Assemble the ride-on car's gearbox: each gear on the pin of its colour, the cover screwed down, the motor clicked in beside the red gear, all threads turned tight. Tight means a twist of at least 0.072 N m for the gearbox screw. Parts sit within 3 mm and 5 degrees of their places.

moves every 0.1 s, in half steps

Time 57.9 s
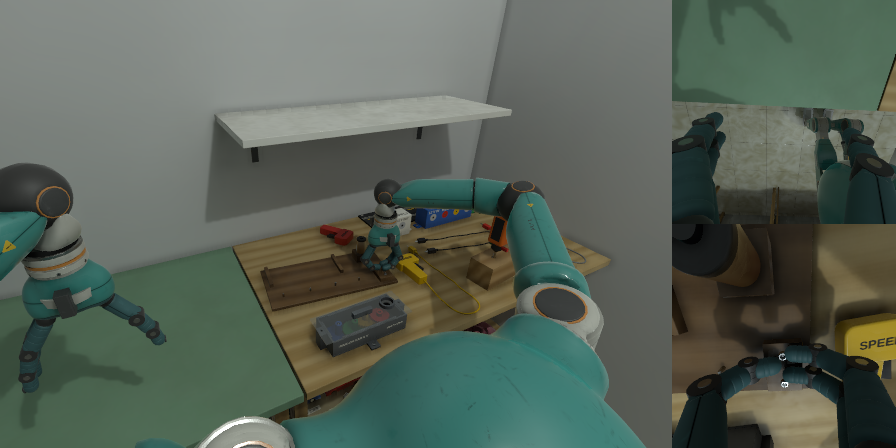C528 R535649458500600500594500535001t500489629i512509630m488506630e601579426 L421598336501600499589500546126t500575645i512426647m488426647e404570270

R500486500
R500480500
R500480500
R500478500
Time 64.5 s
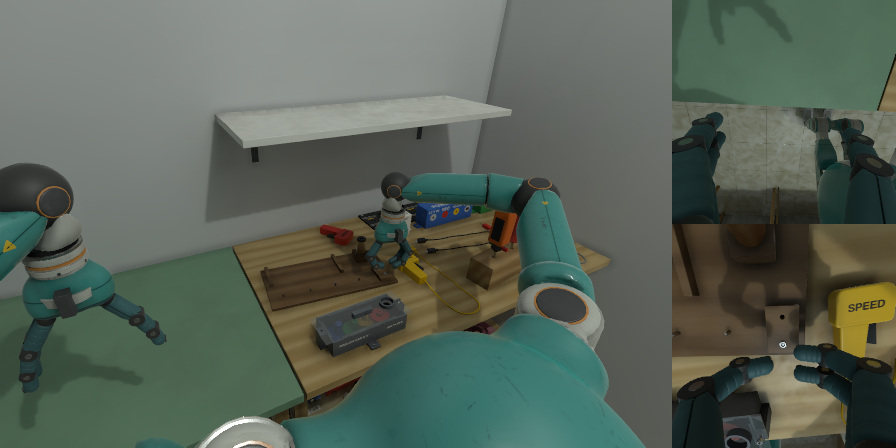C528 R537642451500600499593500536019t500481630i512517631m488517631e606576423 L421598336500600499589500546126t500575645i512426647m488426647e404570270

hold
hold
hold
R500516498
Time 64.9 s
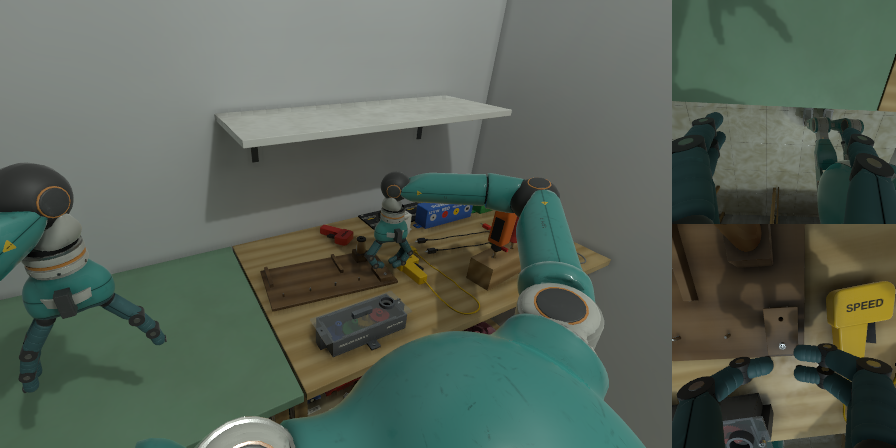C528 R537641451500600499594500535019t500481630i512517631m488517631e606577423 L421598336501600499589500546126t500575645i512426647m488426647e404570270

R502532496502500502500e504504500
R502538496
R500530498
R500520498
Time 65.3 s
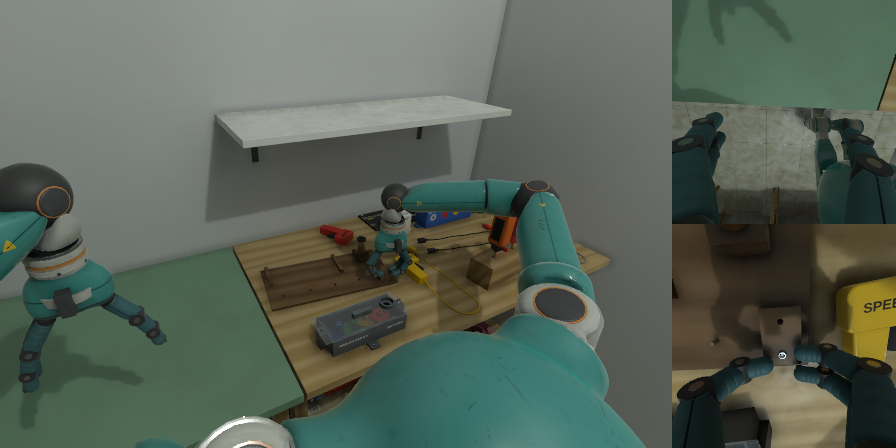C528 R538649450499600500594500535019t500481630i512517631m488517631e607578424 L421598336501600499589500546126t500575645i512426647m488426647e404570270

hold
hold
Rt500505500i500496500m500496500
Ri500495500m500495500
Rt500505500i500495500m500495500
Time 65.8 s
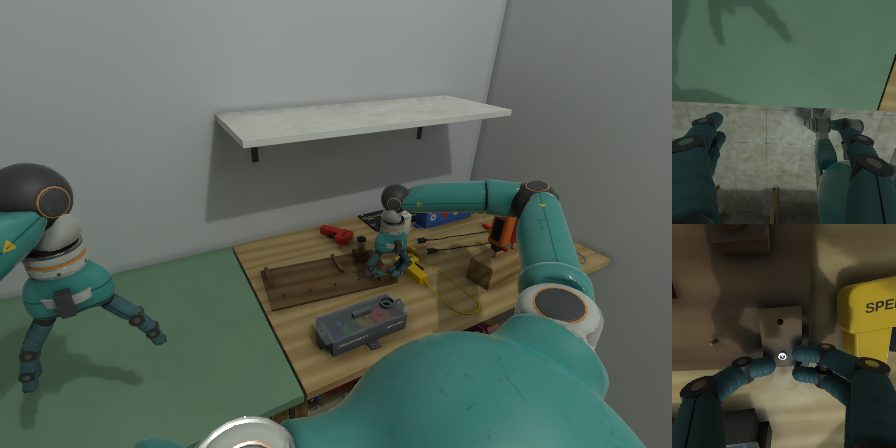C528 R538649450499600500594501535015t500483630i512516631m488515631e607578424 L421598336501600499589500546126t500575645i512426647m488426647e404570270

R500502500t500504500i500495500m500495500
Ri500495500m500495500
Rt500503500i500495500m500495500
Rt500503500i500495500m500495500
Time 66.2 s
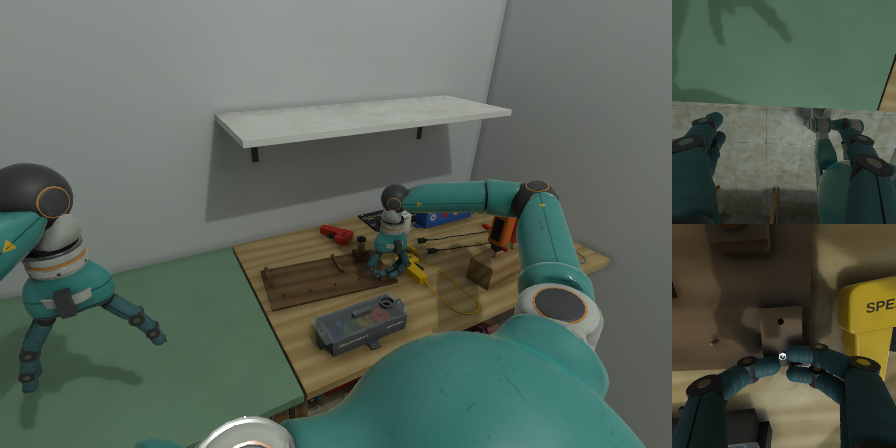C528 R537649450499600500594501535004t500488629i512509630m488509631e607578424 L421598336501600499589500546126t500575645i512426647m488426647e404570270

Rt500504500i500495500m500495500
Rt500500499i500499499m500500499
Rt500502498i500498498m500500499
hold
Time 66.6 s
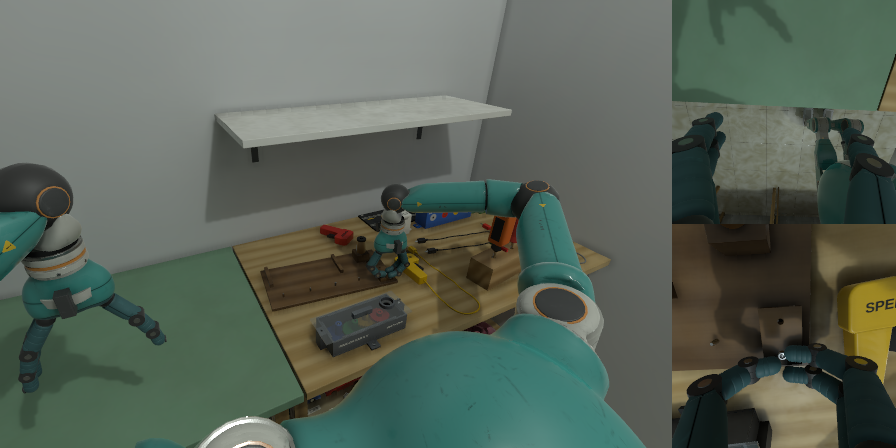C528 R538649450499600500594501535002t500489630i512509631m488506630e607578424 L421598336501600499589500546126t500575645i512426647m488426647e404570270

Rt500504498i500497499m500498499
hold
hold
R500494500
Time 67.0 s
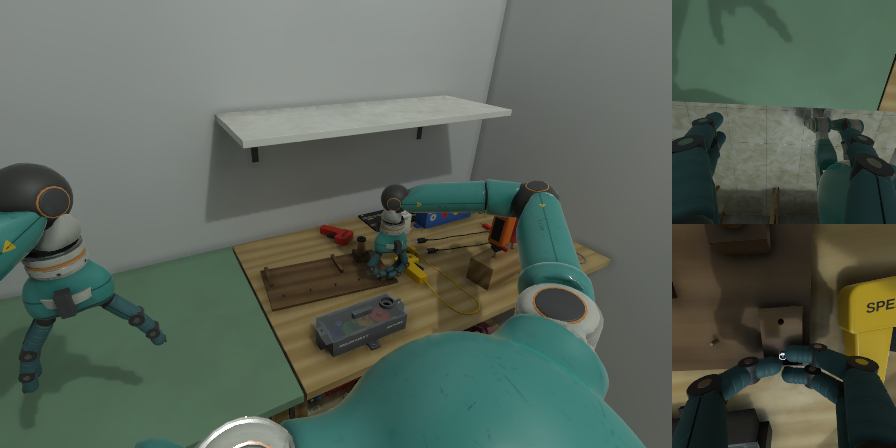C528 R537649450499600500594501535001t500489629i512509630m488505629e607578424 L421598336501600499589500546126t500575645i512426647m488426647e404570270

R500486500
R500480500
R500480500i500495497
R500480500
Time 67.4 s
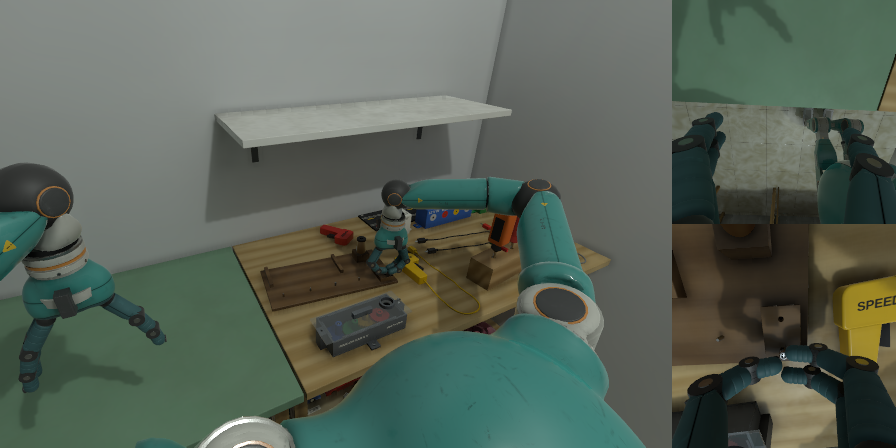C528 R538645450499600500594501535000t500490629i512510631m488504629e607577423 L421598336501600499589500546126t500575645i512426647m488426647e405570270

R500480500
R500486500
hold
hold
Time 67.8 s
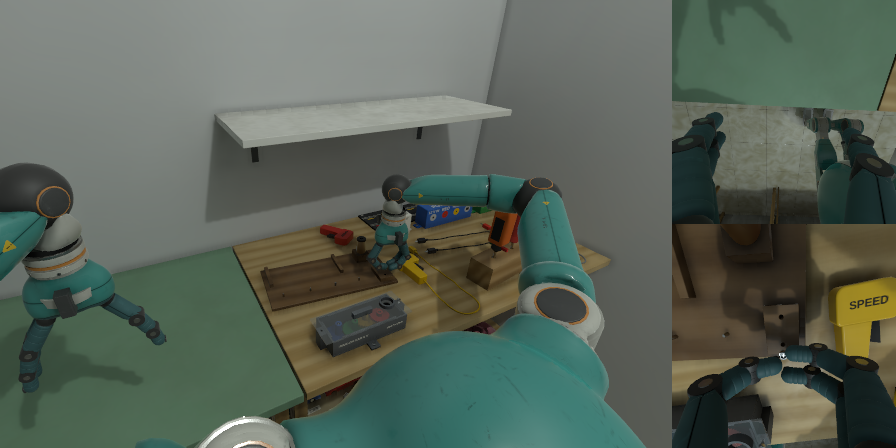C528 R538643450499600500594501535000t500489629i512509631m488504629e607576423 L421598336501600499589500546126t500575645i512426647m488426647e404570270

hold
R489492485500506500500
R477484466500512500500
R461474447500520500500
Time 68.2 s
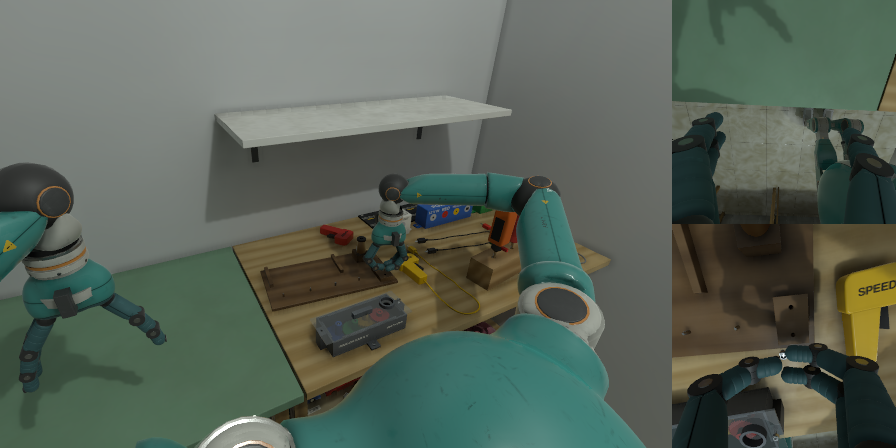C528 R535641446499600500595501531000t500489629i512509631m488504629e606576423 L421598336501600499589500546126t500575645i512426647m488426647e405570270

R452470432500526500500e470476503
R445466423500530498500
R442466419498532498500t500502499i500494497
R440472415498534500500
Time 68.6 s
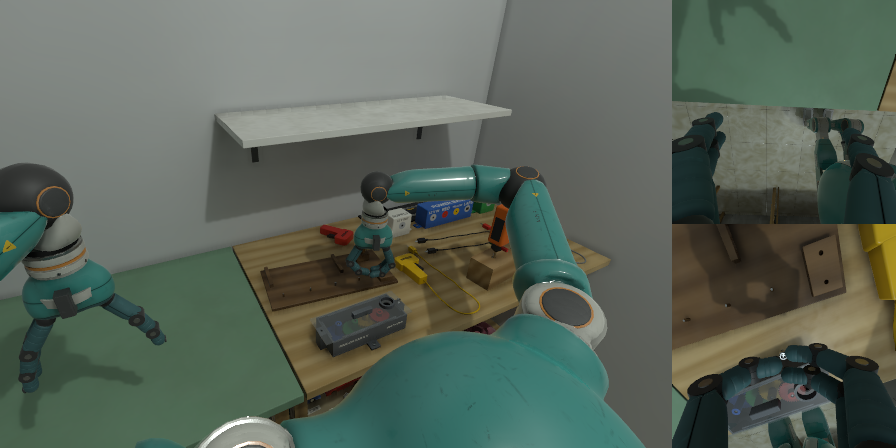C528 R522633428500600500600500506000t500489629i512509631m488504629e598571424 L421598336501600499589500546126t500575645i512426647m488426647e404571270

R440478413498536500500
R438488413498536500500
R438496413500534500500e430478498
R438506413500534500500e423480495
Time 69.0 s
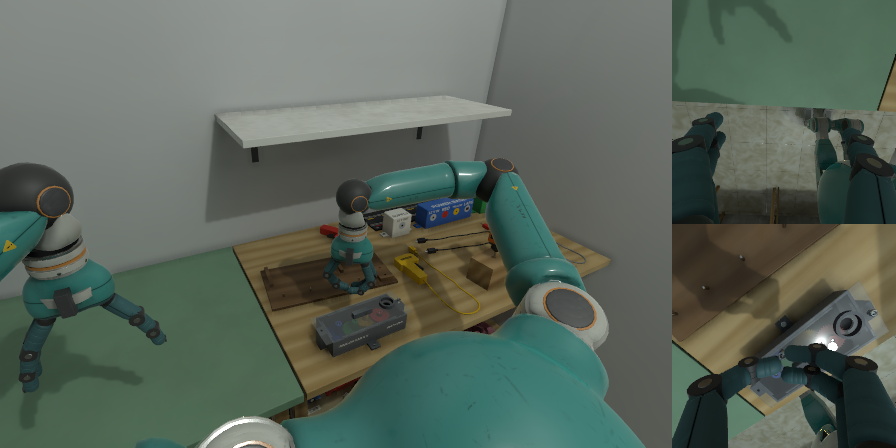C528 R509631409500600501598500481001t500489630i512509631m488504629e583566424 L421598336500600499589500546126t500575645i512426647m488426647e404570270

R438512415498536502500e419486491
R440516417498534502500
R447516425498530500500
R461518445498522500500
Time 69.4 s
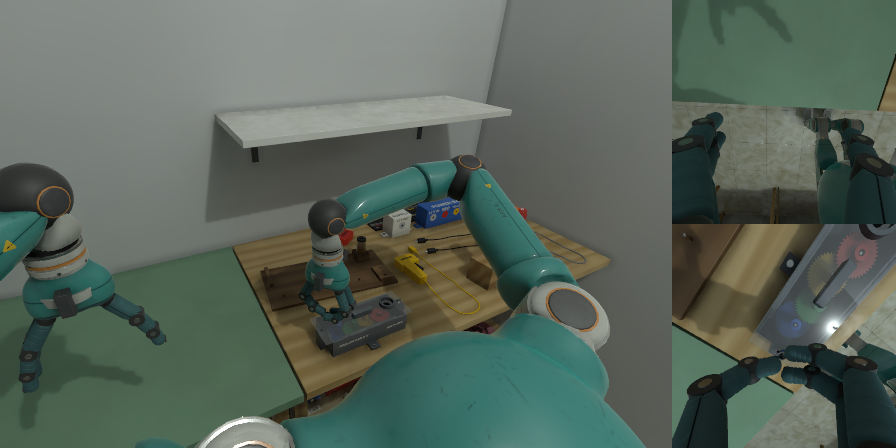C528 R498634394500600500592500460001t500489630i512509631m488504629e566564422 L421598336500600499589500546126t500575645i512426647m488426647e404570270

R477520468500514500500
R489514487
hold
hold
hold
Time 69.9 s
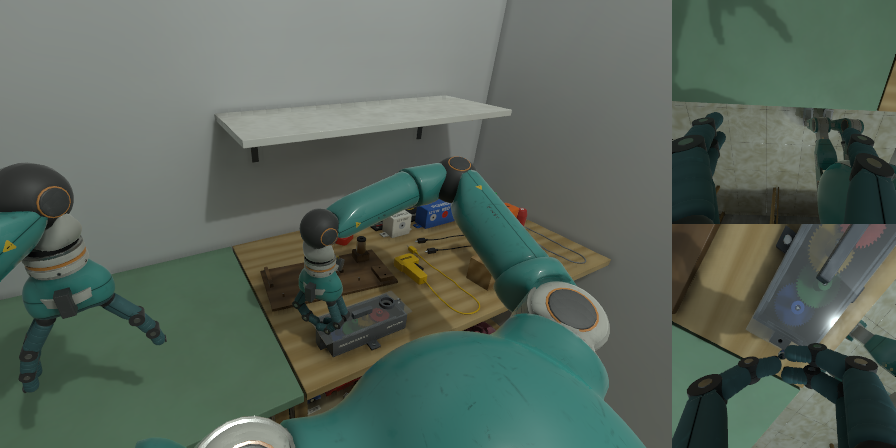C528 R494637390500600500589500454001t500489630i512509631m488504629e561565421 L421598336501600499589500546126t500575645i512426647m488426647e405570270

R501508506
R501516512
R501516510
R500510504
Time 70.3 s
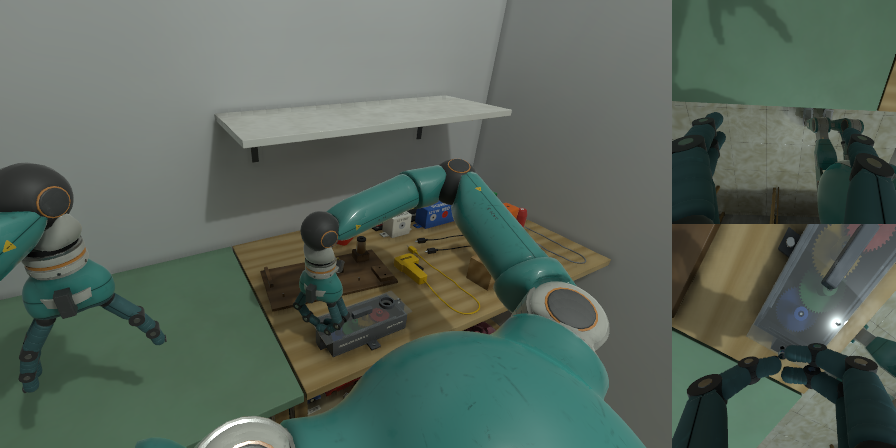C528 R495639391500600500589500455001t500489630i512509631m488504629e561566422 L421598336501600499589500546126t500575645i512426647m488426647e404570270

hold
hold
hold
R498498498
R498496498
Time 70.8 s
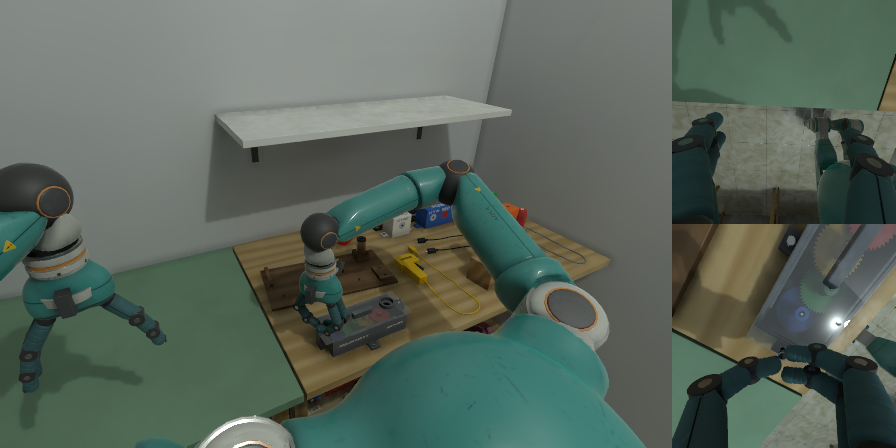C528 R494639391500600500589500455001t500489630i512509631m488504629e561567422 L421598336501600499589500546126t500575645i512426647m488426647e404570270

R498498498
R500504500
hold
hold
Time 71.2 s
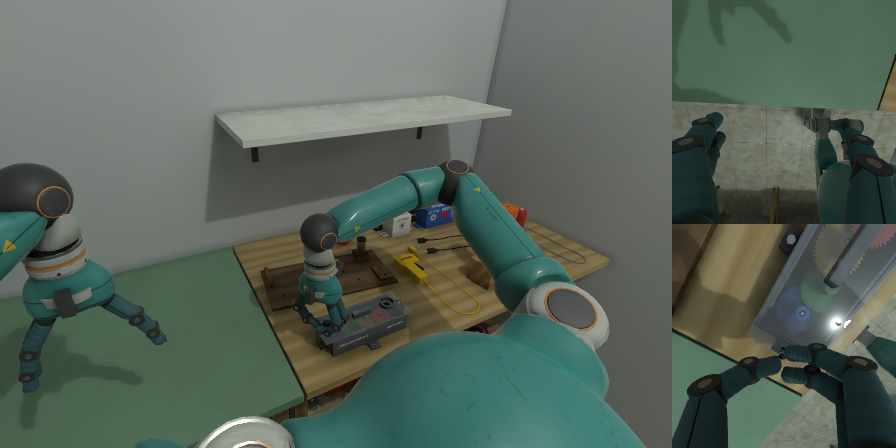C528 R494640391500600500589500455001t500489630i512509631m488504629e561567422 L421598336501600499589500546126t500575645i512426647m488426647e404570270

hold
R500504500
R500506500
hold
hold
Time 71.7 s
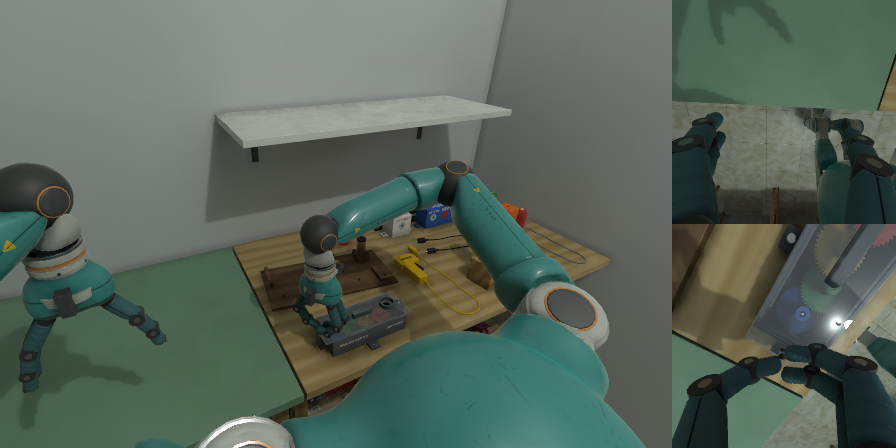C528 R494640391500600500589500455001t500489630i512509631m488504629e561567422 L421598336501600499589500546126t500575645i512426647m488426647e404570270

hold
R500502500
R500504500t500502499i500496498
R500504500t500501500i500499499
Rt500499500i500501500m500501500
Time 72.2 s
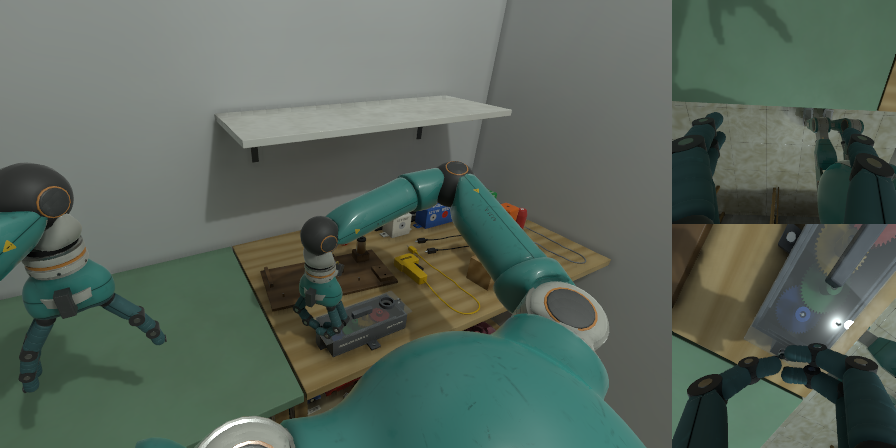C528 R494641391500600500589500455001t500489630i512509631m488504629e561568422 L421598336501600499589500546126t500575645i512426647m488426647e404570270

Rt500497500i500502500m500503500
Rt500496500i500504500m500504500
Rt500492500i500508500m500510501
Rt500495500m500510501
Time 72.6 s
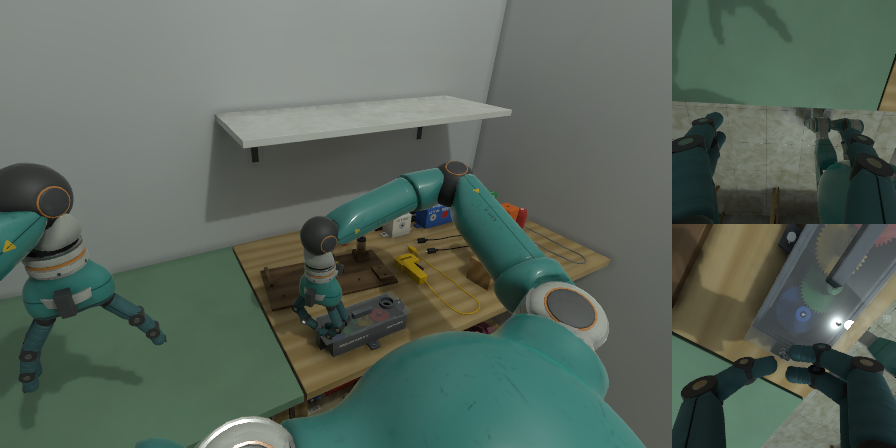C528 R494641391500600500589500455009t500485630i512512631m488509629e560568422 L421598336501600499589500546126t500575645i512426647m488426647e404570270

hold
Ri500502500
hold
R500496500
R500480500
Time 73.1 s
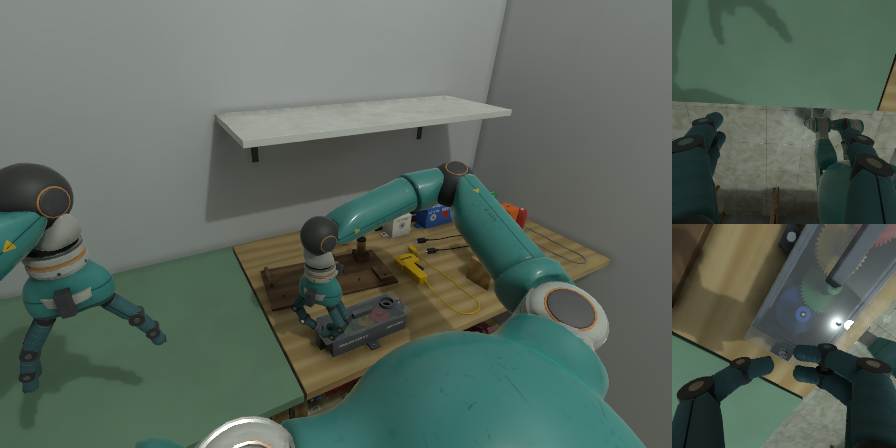C528 R494641391500600500589500455018t500481630i512517631m488516630e561568422 L421598336501600499589500546126t500575645i512426647m488426647e404570270

R500462500
R502454500
R502458500
R500474500
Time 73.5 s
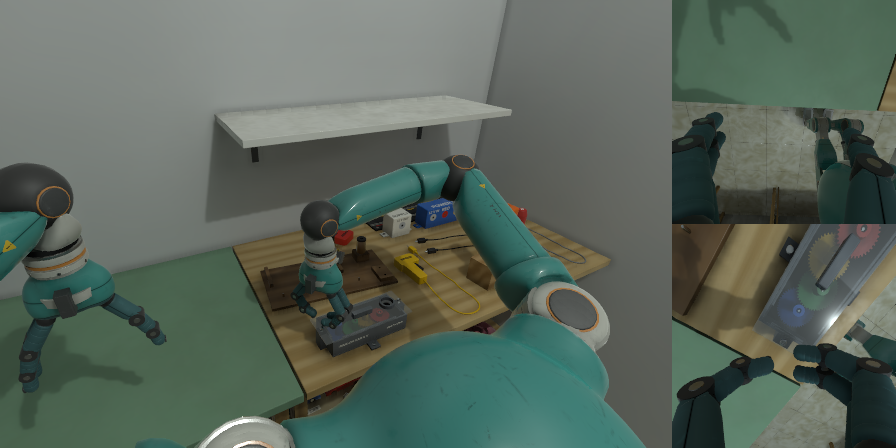C528 R494632391500600500589500455018t500481630i512517631m488516630e562564421 L421598336501600499589500546126t500575645i512426647m488426647e404570270

R500492500
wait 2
Rt500498502i500502502m500503503
Rt500487511i500514511m500515512
Rt500467518i500534517m500535518
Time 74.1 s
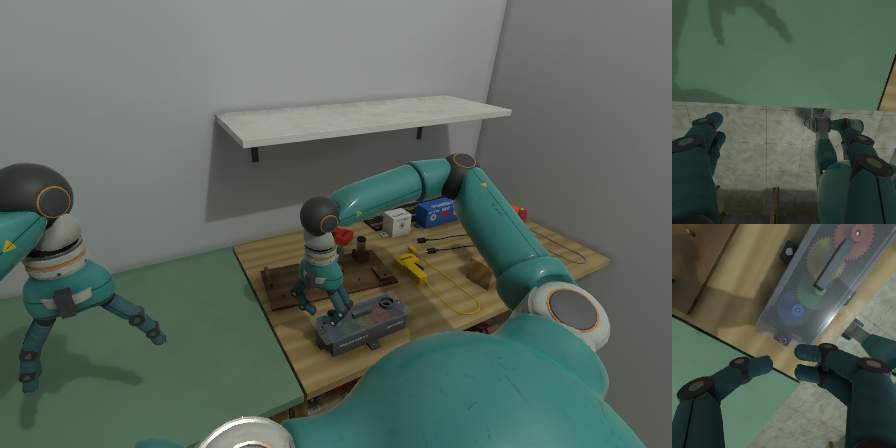C528 R494631391500600500589500455025t500478633i512520634m488520634e562563421 L421598336501600499589500546126t500575645i512426647m488426647e404570270

Rt500453514i500544514m500544514
Rt500457505i500539505m500539505
Rt500473498
Rt500488497i500514498m500514498
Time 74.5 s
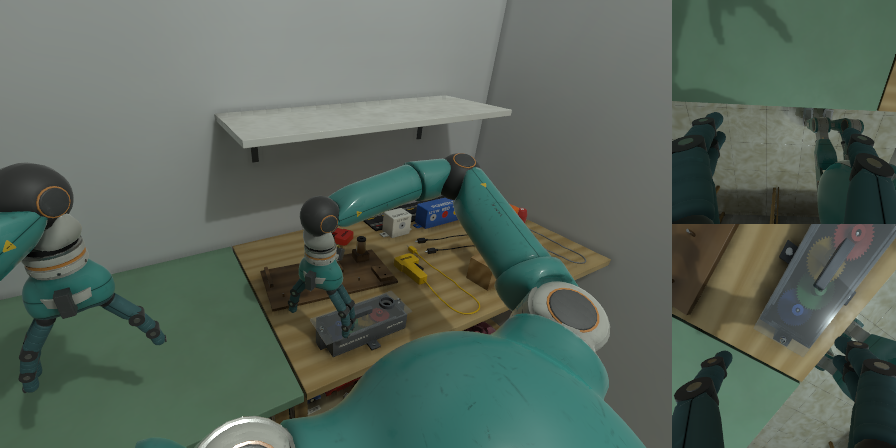C528 R494631391500600500589500455120t500429647i512566648m488566648e562563421 L421598336501600499589500546126t500575645i512426647m488426647e404570270

hold
hold
R515492509500508502500t500509500i500490500m500491500e520488500
R530482519502516504500t500513500i500488500m500488500
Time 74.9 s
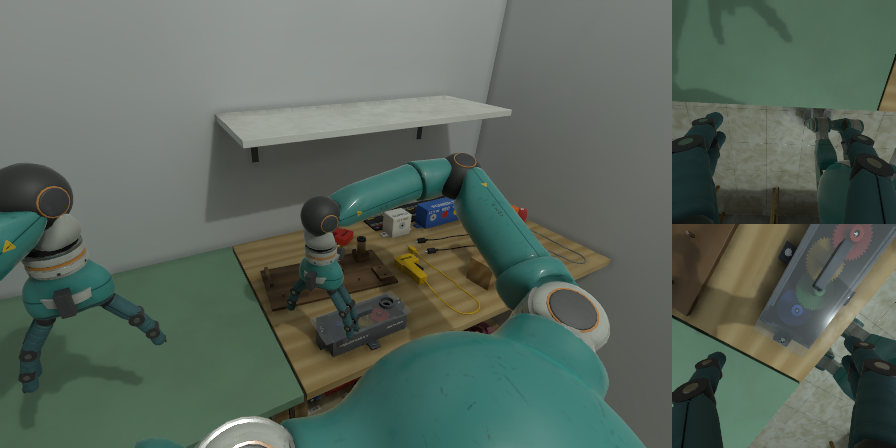C528 R495631391500600500589500454126t500426645i512573647m488573647e564562421 L421598336501600499589500546126t500575645i512426647m488426647e405570270

R549470530505524506500t500512500i500489500m500489500
R562464537507530505500t500509499i500490499m500490499
R570458542507534505500t500506500i500490500m500490500
R572456546505536506500t500506500i500489500m500490500
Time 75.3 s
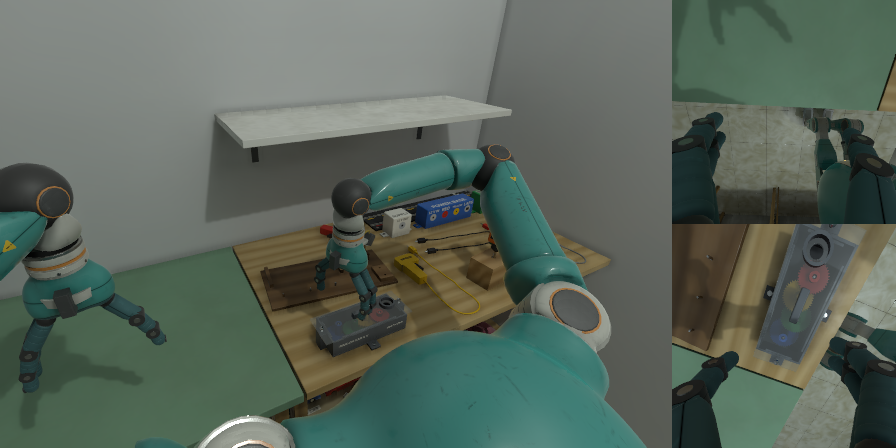C528 R508623399496600505576506435098t500441646i512556647m488556647e580558421 L421598336501600499589500546126t500575645i512426647m488426647e405570270

R574456545505536508500t500506500i500489500m500489500e599486485
R574456545505536508500t500507500i500489500m500489500e598488479
R574456543505536508500t500507500i500489500m500489500
R574458543505536508500t500508500i500495500m500496500
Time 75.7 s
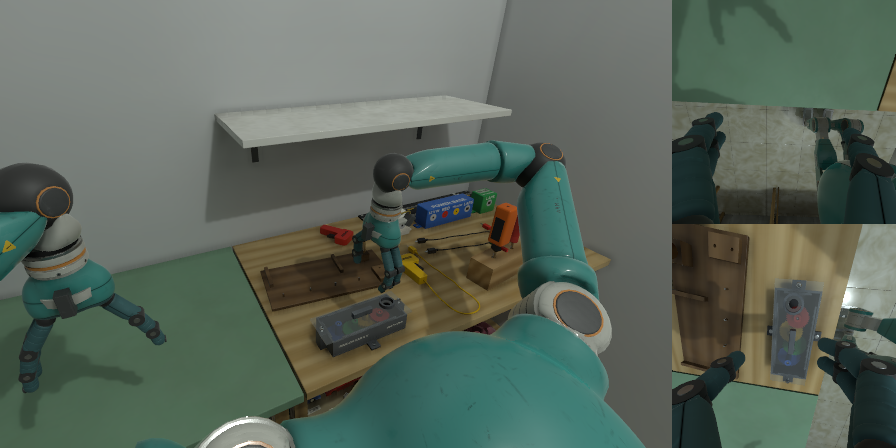C528 R524613409491599510555513417078t500449646i512543647m488544647e602556417 L421598336501600499589500546126t500575645i512426647m488426647e404571270

R574458545505536510500t500508500i500496500m500495500
R574456545503536510500t500509500
R574456545503534510500t500501500i500495499m500496499
R572456544503534510500t500514498i500486498m500486498
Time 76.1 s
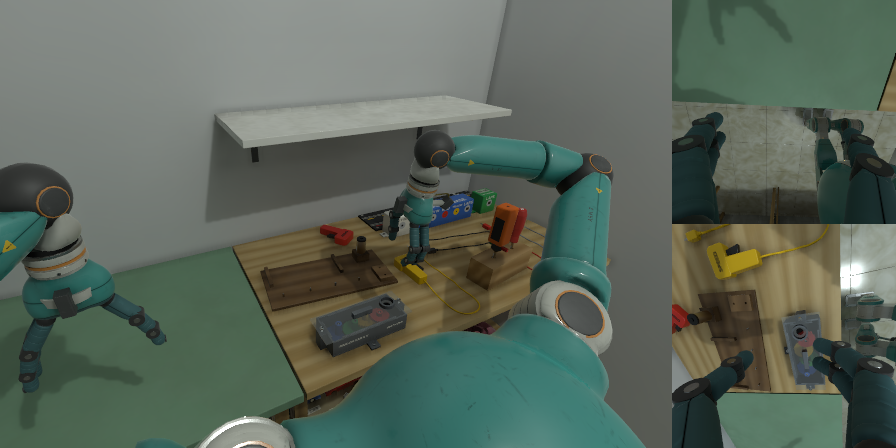C528 R540604419487598515530519406065t500457646i512539647m488539647e621560411 L421598336501600499589500546126t500575645i512426647m488426647e404571270

R574456543503536512500t500504500i500497500m500497500
R574458545503536512500t500501500i500503500m500503500
R574460545501534512500i500507501m500507501
R574460541501534512500
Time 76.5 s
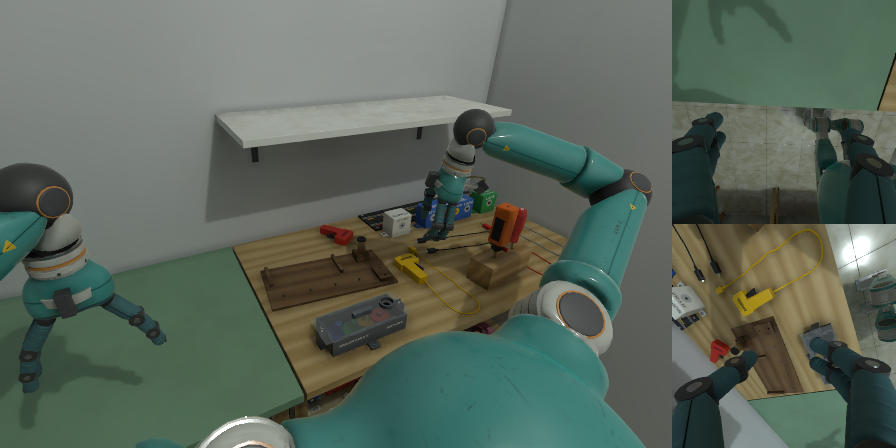C528 R556594429483596521502521402059t500461645i512537646m488537646e634565403 L421598336501600499589500546126t500575645i512426647m488426647e404571270

R576466539501536514500t500499500
R576472537501536514500
R578476535501534514500
R579482533499534514500
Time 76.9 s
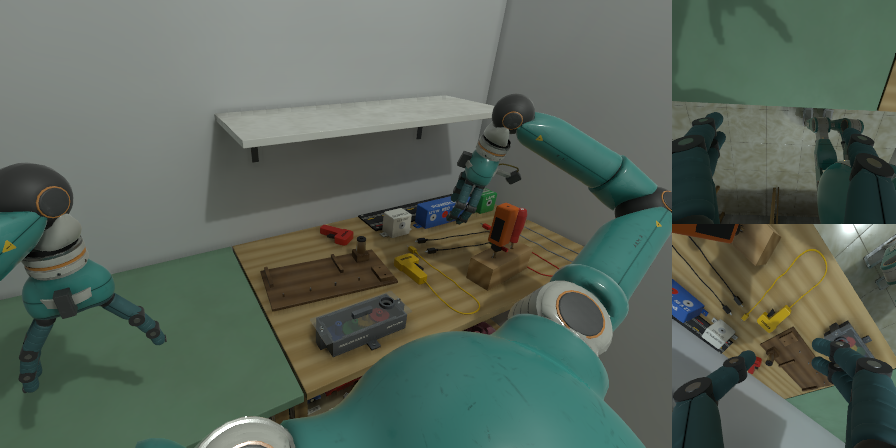C528 R572588438479594527474521406062t500460645i512538647m488539647e643570395 L421598336501600499589500546126t500575645i512426647m488426647e404571270

R581488531499534514500
R581494527499534516500
R583500525499532516500
R584504522499532516500e533520447
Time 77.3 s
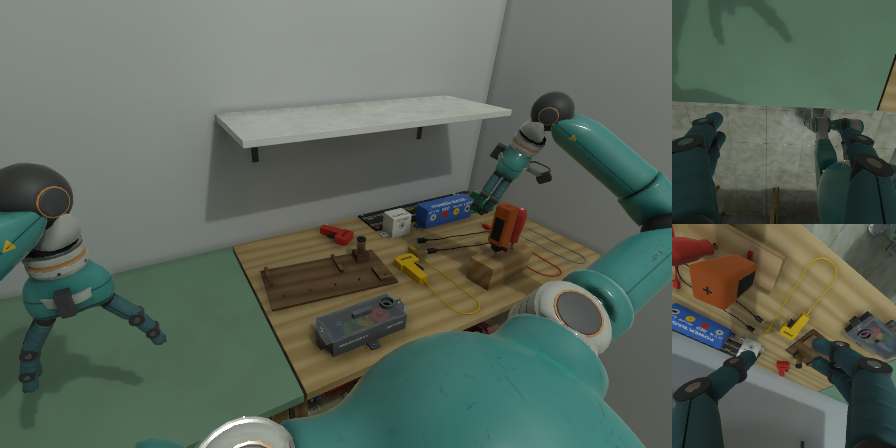C528 R590586444475591532449515415062t500460645i512538647m488539647e651575386 L421598336501600499589500546126t500575645i512426647m488426647e404571270

R584510518498532518500e531516443
R586514516498534518500e527518445
R583520512497532516500e524524450
R577524509497528516500
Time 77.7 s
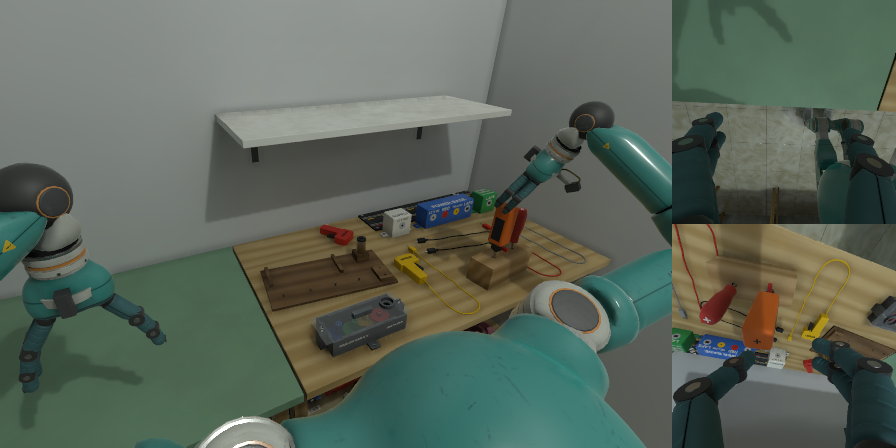C528 R609589448471589537429506430062t500460645i512538647m488539647e657580374 L421598336501600499589500546126t500575645i512426647m488426647e405570270

R561520506499522514500
R543514504499514508500
R522508502498508504500
hold
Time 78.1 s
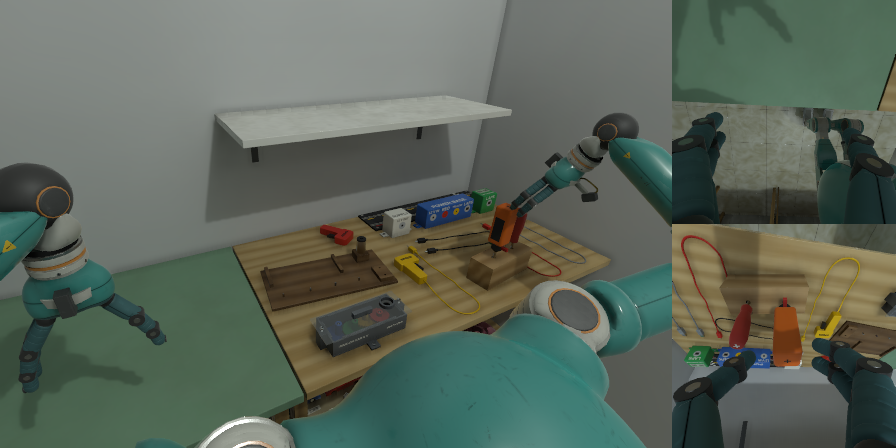C528 R618592449469587539421499439062t500460645i512538647m488539647e659582368 L421598336501600499589500546126t500575645i512426647m488426647e405570270

hold
hold
R488512505502504498500t500503500i500498500m500498500
R479528510502508498500t500509499i500493499m500493499
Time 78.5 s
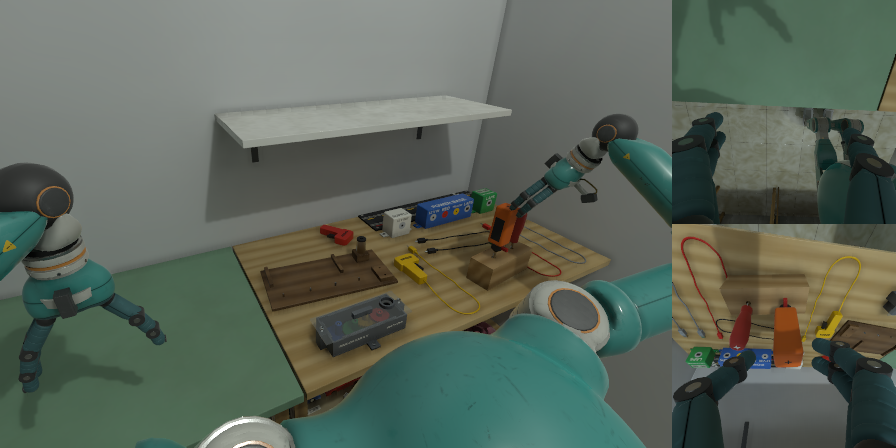C528 R618592449469587540420499440062t500460645i512538647m488539647e659582367 L421598336501600499589500546126t500575645i512426647m488426647e404570270

R477540514t500504500i500497500m500497500
R480544520500504500500t500499500i500501500m500500499e500508504
R482548524i500503500m500502500
R482546524i500502500
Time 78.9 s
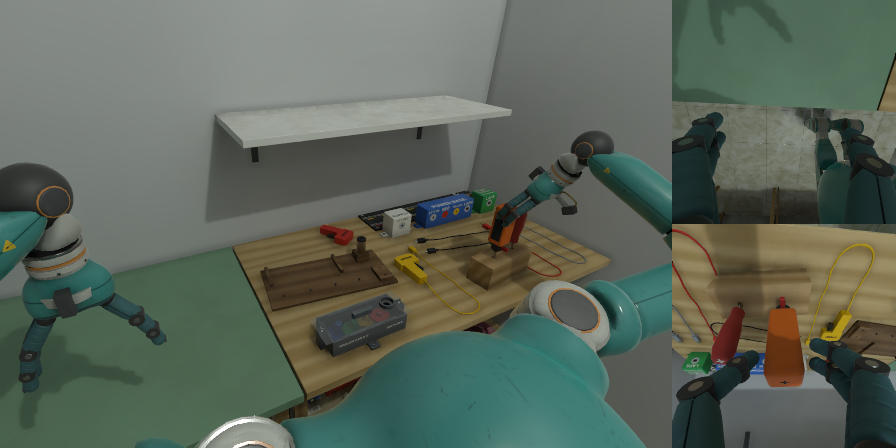C528 R613603453472587541418500443056t500463645i512536647m488536646e659583368 L421598336500600499589500546126t500575645i512426647m488426647e404570270

R486542519
R489532515
R495518509
R498506504
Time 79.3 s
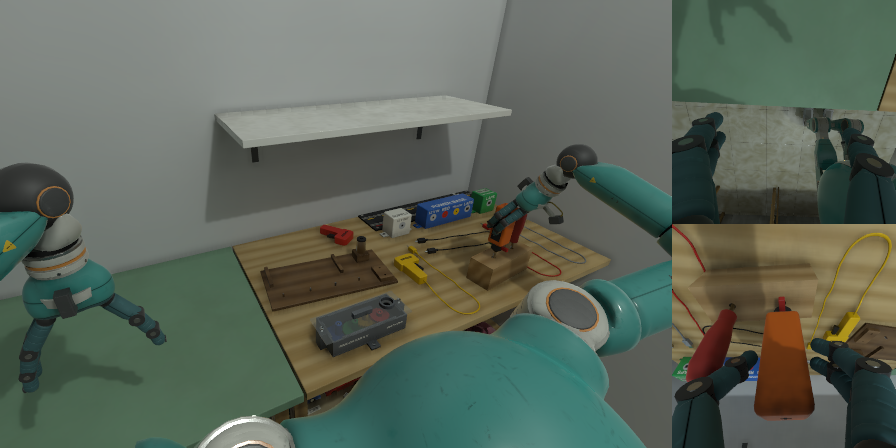C528 R611610456472587541418500443057t500462645i512537646m488537646e659582369 L421598336501600499589500546126t500575645i512426647m488426647e405570270

hold
Rt500504500i500496500m500496500
Rt500505500i500495500m500495500
Rt500505500i500495500
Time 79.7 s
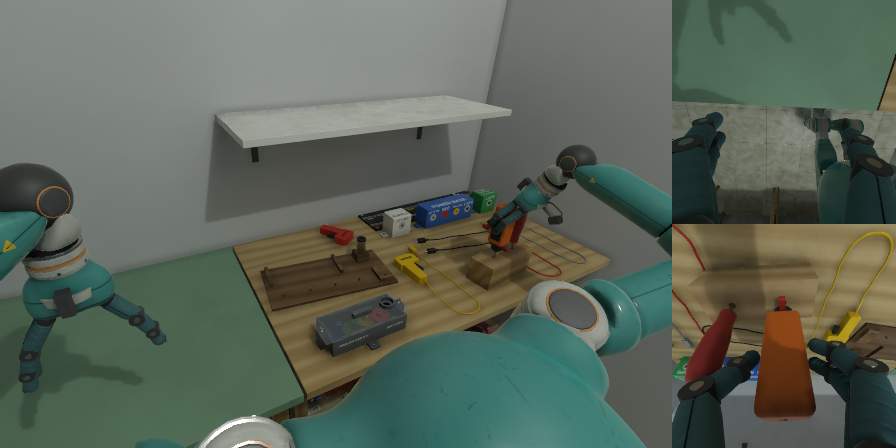C528 R611610457472587541418500443051t500465645i512534647m488533646e659582369 L421598336501600499589500546126t500575645i512426647m488426647e405570270

Rt500505500i500495500m500495500
Rt500505500i500495500m500495500
Rt500505500i500495500m500495500
Rt500505500i500495500m500495500
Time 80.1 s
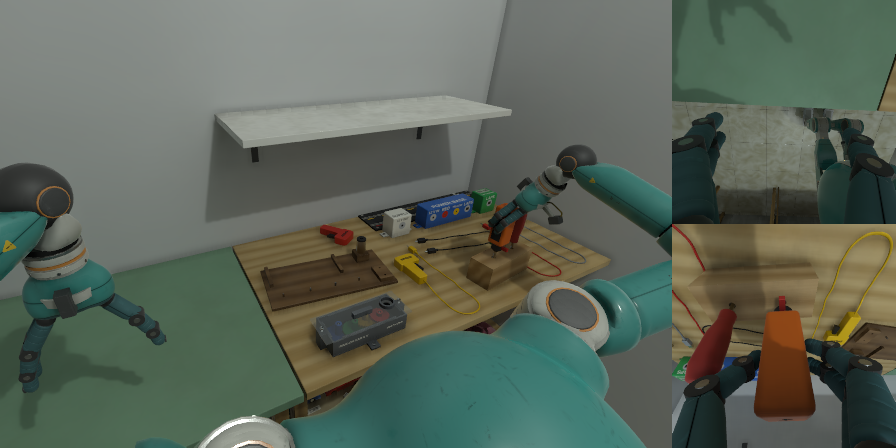C528 R611610457472587541418500443041t500471645i512529647m488528646e659582369 L421598336501600499589500546126t500575645i512426647m488426647e405570270

Rt500505500i500495500m500495500
Rt500506498i500495499m500495499
Rt500520493i500485496m500485496
Rt500533485i500475491m500475491
Rt500535483i500472489m500472489
R500498500t500535483i500471489m500471489
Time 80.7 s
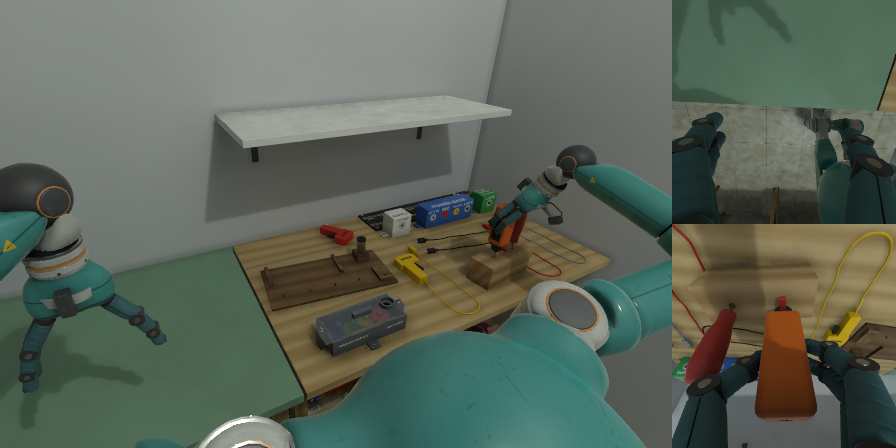C528 R611610457472587541418500443035t500474645i512527646m488527646e659582369 L421598336501600499589500546126t500575645i512426647m488426647e405570270

R500484500
R500468500
R500452498
R500440498e494496519
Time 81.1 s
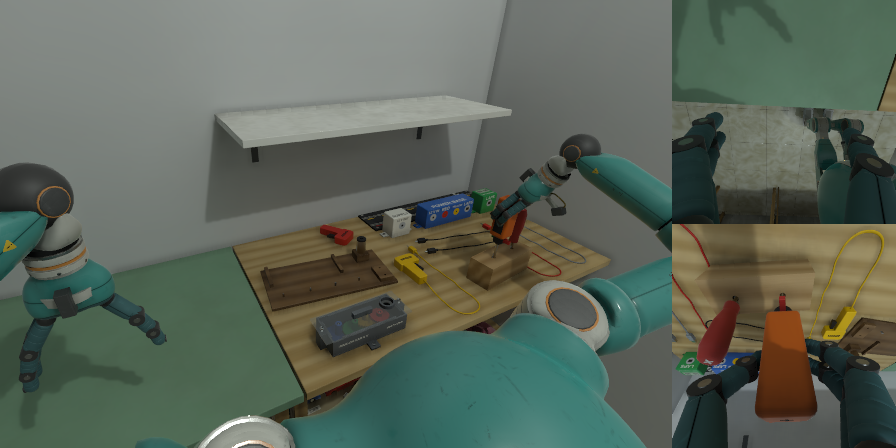C528 R611603456472587541418500443035t500474645i512527646m488527646e658581370 L421598336501600499589500546126t500575645i512426647m488426647e405570270

R500434498e492494523
R500438500e490492525
R500450500
R500464498
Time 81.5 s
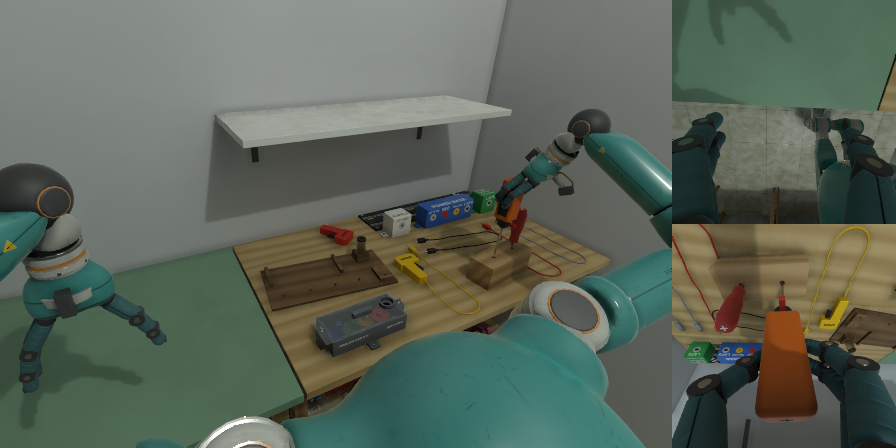C528 R611591457472587541418500443035t500474645i512527646m488527646e656579376 L421598336501600499589500546126t500575645i512426647m488426647e404571270

R500480498
hold
hold
R485500491
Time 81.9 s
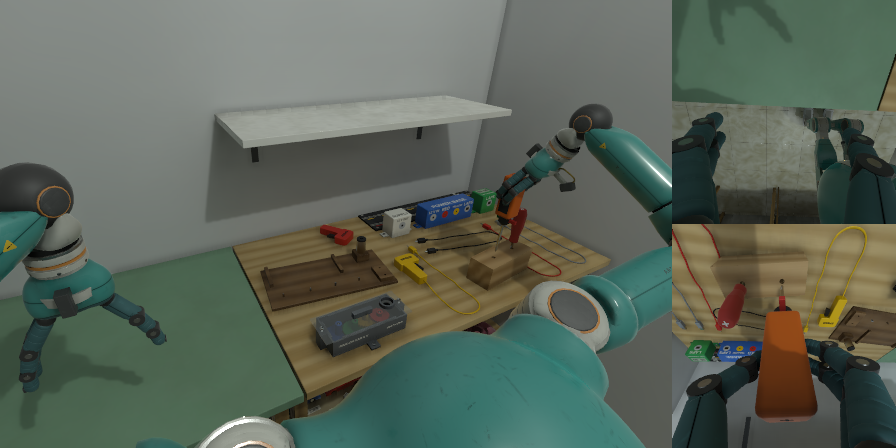C528 R610589456472587541418500443035t500474645i512527646m488527646e656579376 L421598336500600499589500546126t500575645i512426647m488426647e404571270

R466500479
R445500467
R430500460
R420502455e495498512
